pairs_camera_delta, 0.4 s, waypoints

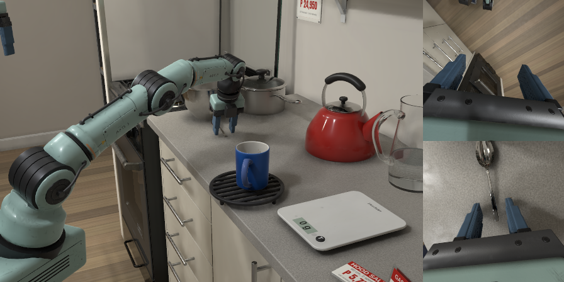R 39 -39 1511, -8 76 65, 95 -13 27, 42. L -578 -244 1281, 3 93 37, -92 -12 37, 94. Camera 545, -3 -93 -37

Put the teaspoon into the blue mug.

R: position x=+0 y=+12 z=+5
